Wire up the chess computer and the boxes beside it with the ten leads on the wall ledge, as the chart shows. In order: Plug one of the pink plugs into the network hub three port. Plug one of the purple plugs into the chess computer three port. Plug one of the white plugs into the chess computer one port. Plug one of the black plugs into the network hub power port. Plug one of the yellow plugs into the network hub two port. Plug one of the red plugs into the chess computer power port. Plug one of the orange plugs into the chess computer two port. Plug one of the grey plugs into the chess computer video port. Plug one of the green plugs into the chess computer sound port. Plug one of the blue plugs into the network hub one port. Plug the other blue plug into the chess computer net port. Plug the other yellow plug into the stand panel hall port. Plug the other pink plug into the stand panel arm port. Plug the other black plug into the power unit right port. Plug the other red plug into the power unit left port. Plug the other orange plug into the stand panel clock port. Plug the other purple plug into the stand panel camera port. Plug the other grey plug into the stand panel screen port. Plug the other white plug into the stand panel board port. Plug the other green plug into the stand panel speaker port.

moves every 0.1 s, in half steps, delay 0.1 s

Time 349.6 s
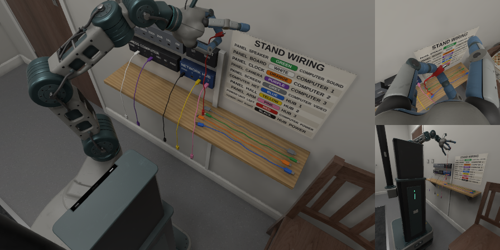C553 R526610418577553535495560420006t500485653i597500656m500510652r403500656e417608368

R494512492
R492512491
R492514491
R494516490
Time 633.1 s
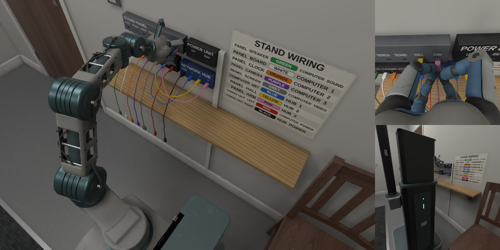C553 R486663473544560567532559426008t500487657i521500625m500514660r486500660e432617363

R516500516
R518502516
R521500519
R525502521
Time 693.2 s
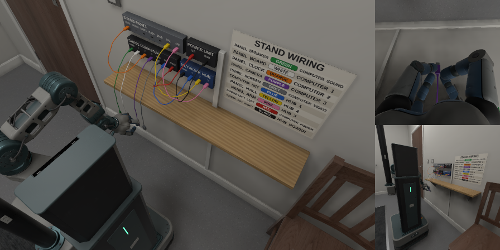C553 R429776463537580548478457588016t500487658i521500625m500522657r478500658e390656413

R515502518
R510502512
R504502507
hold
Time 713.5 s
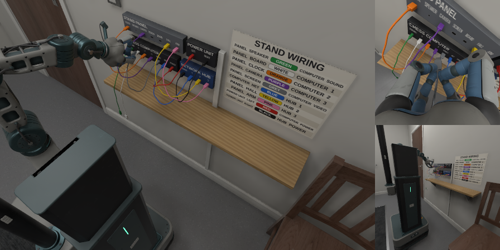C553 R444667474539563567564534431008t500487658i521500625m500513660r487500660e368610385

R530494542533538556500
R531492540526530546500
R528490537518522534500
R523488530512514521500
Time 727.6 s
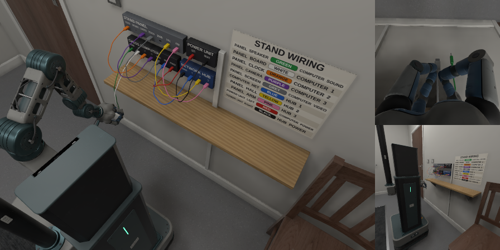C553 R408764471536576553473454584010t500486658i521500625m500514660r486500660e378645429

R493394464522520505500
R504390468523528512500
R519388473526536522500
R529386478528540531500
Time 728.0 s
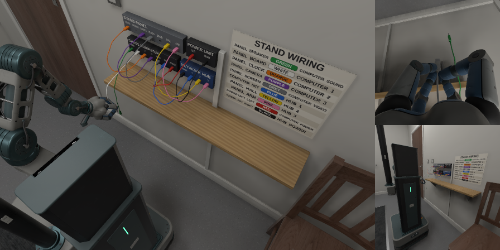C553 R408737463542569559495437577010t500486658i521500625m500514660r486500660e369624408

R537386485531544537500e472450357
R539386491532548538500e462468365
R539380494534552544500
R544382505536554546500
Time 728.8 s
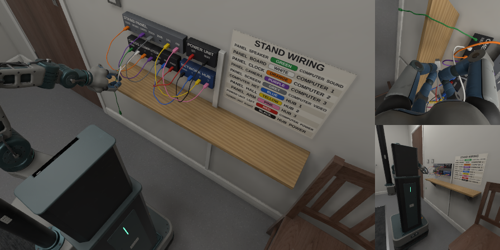C553 R425688463544566561579439509010t500486658i521500625m500514660r486500660e358610373

R549388519541556552500
R552394519541558552500
R556412521542558553500
R559430524545558557500
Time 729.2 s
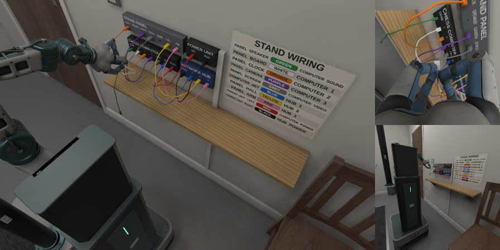C553 R435668466545565562589472465009t500486658i521500625m500514660r486500660e357609374

R566452526547558557500
R568468529547558557500
R567486530545554554500
R565500531543548548500
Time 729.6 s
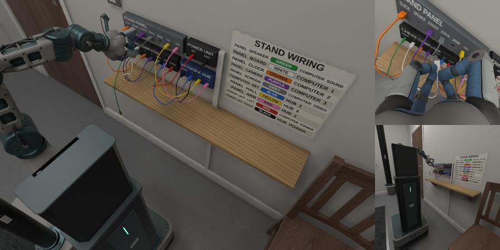C553 R450658473546562564561531427009t500486658i521500625m500514660r486500660e367610384

R557508533535538539500
R548512533527528529500
R534516529518518519500
R525514524511510509500
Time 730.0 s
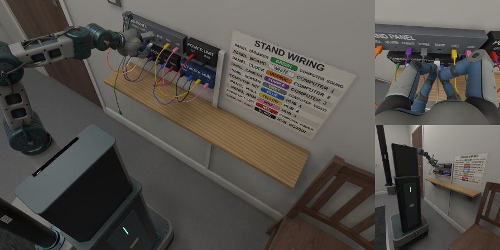C553 R460660479546559566535556425009t500486658i521500625m500514660r486500660e375611390

R514510517
R509508511
hold
hold
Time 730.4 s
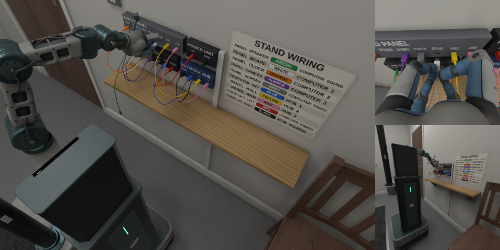C553 R463663482547559566532559426009t500486658i521500625m500514660r486500660e379612394

hold
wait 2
R501500502499500498500
R502500506496502498500
R505500509495504497500
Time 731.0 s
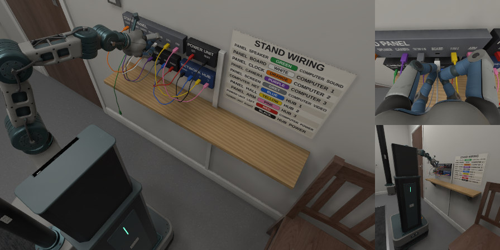C553 R464663483547559565532558425009t500486658i521500625m500514660r486500660e379612394

R507498512495504497500
R506498513495502497500
R507500512495502497500
R508500509
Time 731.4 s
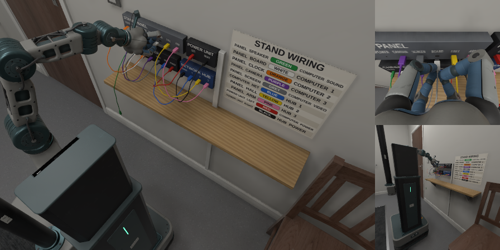C553 R465663485550561562532554422009t500486658i521500625m500514660r486500660e380613397

R506500508499502498500
R506498508
R504498507
R502500506
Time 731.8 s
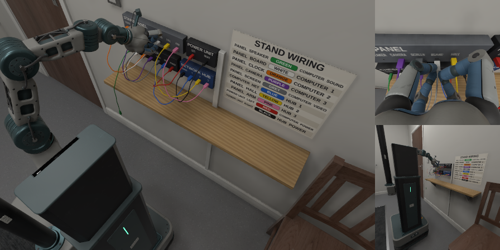C553 R466662487551561561531553421009t500486658i521500625m500514660r486500660e381614398

R502500506
R504500505
hold
hold
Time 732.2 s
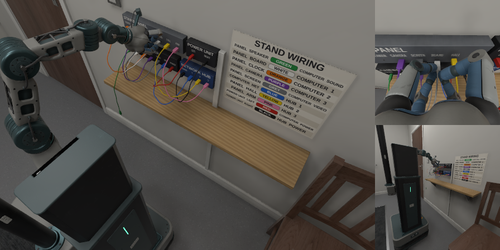C553 R467662487551561561531553421009t500486658i521500625m500514660r486500660e381614398

hold
R505500506
R505500509
R506500510
R510502512
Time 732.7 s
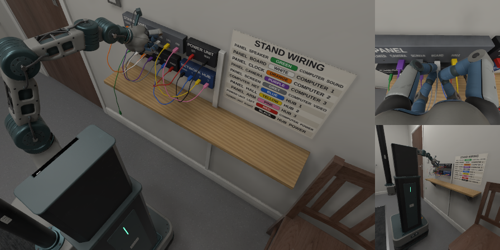C553 R467663487551561561531553421009t500486658i521500625m500514660r486500660e382614399

R512502514
R513500515
R513498518
R511500517
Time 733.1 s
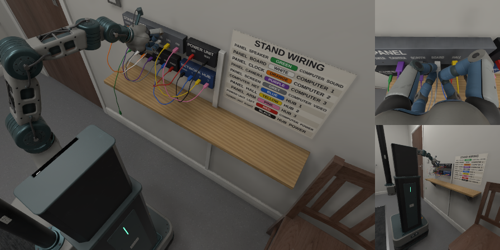C553 R468663489551562560531553421010t500486658i521500625m500514660r486500660e383614400

R511498517
R513502518
hold
R511500517
R506500510
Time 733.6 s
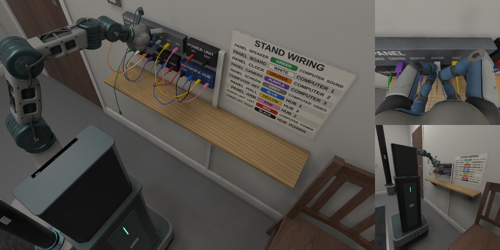C553 R468663489550562560531552420010t500486658i521500625m500515660r485500660e384614401

R503500503
R500500500
R497498497
R497500497
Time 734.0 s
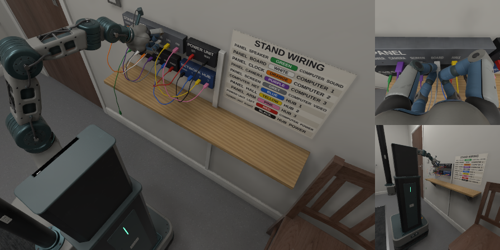C553 R468662488551561561531553421010t500486658i521500625m500514660r486500660e383614399

hold
hold
hold
Rm500506500r494500500
hold
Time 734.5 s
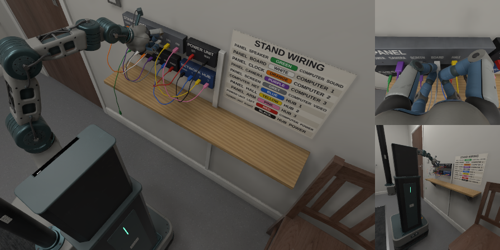C553 R468663488551561561531553421010t500486658i521500625m500514660r486500660e382614399

Rm500506500r494500500
Rm500504500r495500500
Rm500503499r497500499
Rm500503499r498500499
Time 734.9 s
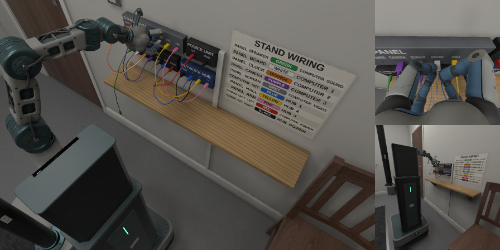C553 R467663488551561561531553421016t500486658i521500625m500521660r479500660e382614399

Rm500502499r499500498
Rm500500498r500500498
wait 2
R499496496
R495494491
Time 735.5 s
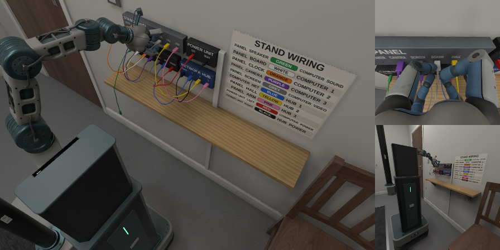C553 R467662488551561561531553421017t500486658i521500625m500522658r478500658e382614399

R486488480
R477486472499498498500
R462488461493494495500
R449494454489488491500
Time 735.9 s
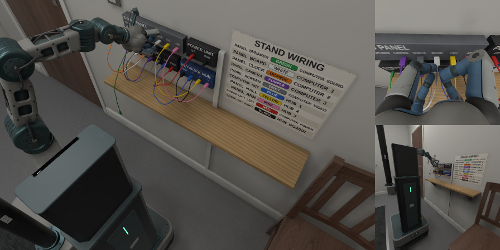C553 R462660482551561561534551421017t500486658i521500625m500522658r478500658e377612394

R432508450482478481500
R419526450474468472500
R409546456465458464500
R401562463458448457500
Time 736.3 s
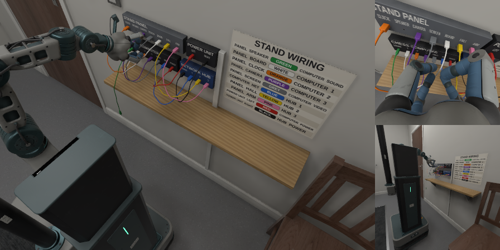C553 R448663473549562561555533423017t500486658i521500625m500522658r478500658e367610385

R397574467455442452500
R395578468453440450500
R402584473455440449500
R410588479458440449500
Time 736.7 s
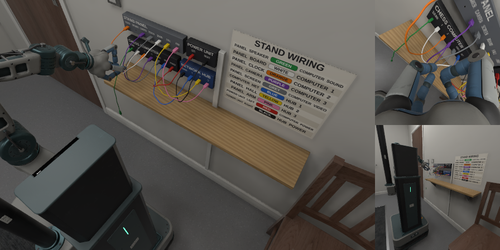C553 R426679466546565561586485451017t500486658i521500625m500522658r478500658e357609374

R419594487458440449500
R428598495459440448500
R440606503459440448500
R448610510461442447500e512526568
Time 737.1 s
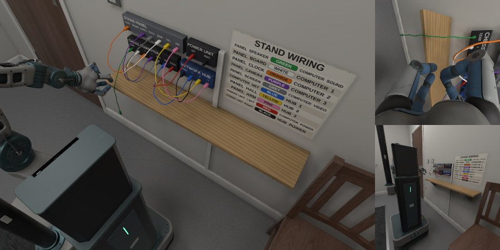C553 R408703464544567561579440509017t500486658i521500625m500522658r478500658e357611377

R452610514462442448500
R455608512464442447500
R459608513465444449500
R463608512465446451500
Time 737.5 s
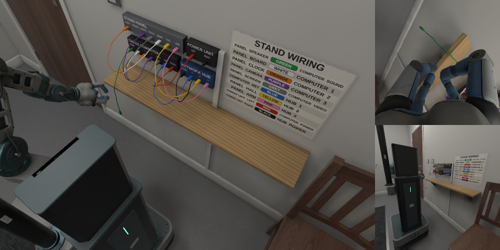C553 R398727467544567560538425555017t500486658i521500625m500522658r478500658e357620396

R475606513468452456500
R486606514474458462500
R493604514478466471500
R503600513482472476500
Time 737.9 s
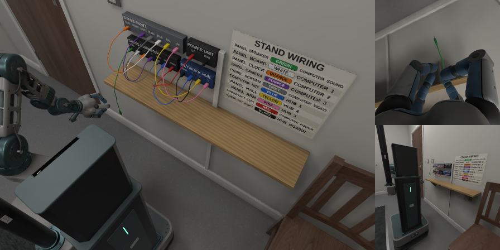C553 R394749470543567560496435576017t500486658i521500625m500522658r478500658e356638415

R510596512486478480500
R513592513489482483500
R512578511491486486500
R511562509492488491500
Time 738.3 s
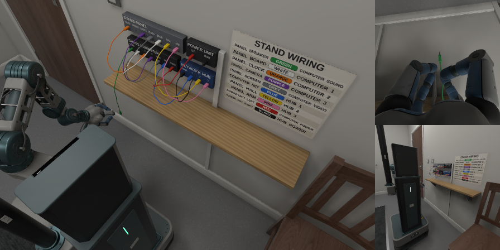C553 R397769473544567561475444579017t500486658i521500625m500522658r478500658e358656427

R508542506495492494500
R505526503497496497500
R503512500499498498500
hold
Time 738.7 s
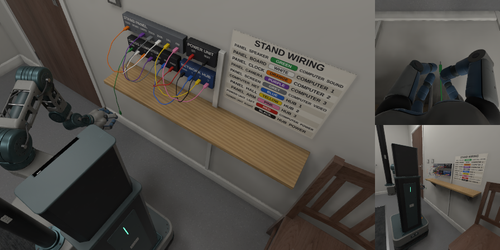C553 R398775473543567561470447580017t500486658i521500625m500522658r478500658e360662430

hold
R500500500
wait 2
R504500507497500503500
R506500516494500505500
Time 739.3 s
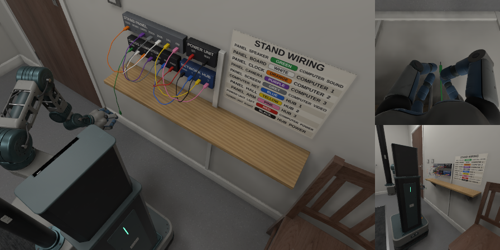C553 R398775474543568560470448580017t500486658i521500625m500522658r478500658e361662431

R512500529489498509500
R515498540483498511500
R516498541483498511500
R515500537488498510500
